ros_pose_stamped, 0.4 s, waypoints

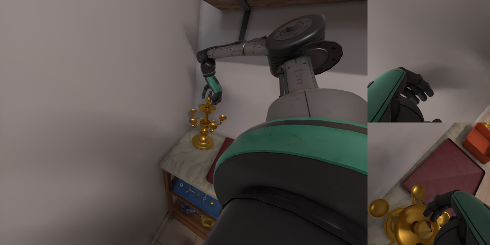R 407 -612 323, 35 3 -94, -88 -33 -34, 44, tips 15 17 124, 24 77 125, 6 76 125, -10 40 62, -22 40 56. L 268 230 -13, -3 4 -100, -100 5 3, 39, tips 15 -20 124, 21 -74 125, 4 -74 126, -12 -75 122, -28 -76 109. Base. Head -46 34. Camera 71 -64 604, 57 -59 -57, -72 -70 1
right_pose: {position: {x: 0.4067, y: -0.6123, z: 0.3231}, orientation: {x: -0.804, y: 0.568, z: -0.137, w: 0.113}}
right_gripper: {position: 0.0445}
right_thumb: {thumb_x: 0.0152, thumb_y: 0.0172, thumb_z: 0.1241}
right_index: {index_x: 0.0240, index_y: 0.0770, index_z: 0.1252}
right_middle: {middle_x: 0.0058, middle_y: 0.0765, middle_z: 0.1254}
right_ring: {ring_x: -0.0100, ring_y: 0.0402, ring_z: 0.0623}
right_little: {little_x: -0.0220, little_y: 0.0398, little_z: 0.0561}
left_pose: {position: {x: 0.2678, y: 0.2302, z: -0.0133}, orientation: {x: -0.690, y: 0.723, z: 0.027, w: 0.003}}
left_gripper: {position: 0.0390}
left_thumb: {thumb_x: 0.0148, thumb_y: -0.0196, thumb_z: 0.1243}
left_index: {index_x: 0.0210, index_y: -0.0736, index_z: 0.1254}
left_middle: {middle_x: 0.0041, middle_y: -0.0736, middle_z: 0.1255}
left_ring: {ring_x: -0.0124, ring_y: -0.0746, ring_z: 0.1217}
left_little: {little_x: -0.0276, little_y: -0.0765, little_z: 0.1092}
base: {forward: 0.0000, left: 0.0000, turn_left: 0.000}
head: {pan: -0.798, tilt: 0.595}

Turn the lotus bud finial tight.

right_pose: {position: {x: 0.4074, y: -0.6136, z: 0.3246}, orientation: {x: -0.950, y: 0.259, z: -0.087, w: 0.153}}
right_thumb: {thumb_x: 0.0154, thumb_y: 0.0163, thumb_z: 0.1241}
right_index: {index_x: 0.0232, index_y: 0.0764, index_z: 0.1253}
right_middle: {middle_x: 0.0066, middle_y: 0.0768, middle_z: 0.1250}
right_ring: {ring_x: -0.0099, ring_y: 0.0401, ring_z: 0.0653}
right_little: {little_x: -0.0217, little_y: 0.0394, little_z: 0.0581}
left_thumb: {thumb_x: 0.0148, thumb_y: -0.0193, thumb_z: 0.1245}
left_index: {index_x: 0.0209, index_y: -0.0738, index_z: 0.1255}
left_middle: {middle_x: 0.0041, middle_y: -0.0737, middle_z: 0.1252}
left_ring: {ring_x: -0.0125, ring_y: -0.0750, ring_z: 0.1217}
left_little: {little_x: -0.0275, little_y: -0.0766, little_z: 0.1091}
base: {forward: -0.0001, left: 0.0000, turn_left: 0.000}
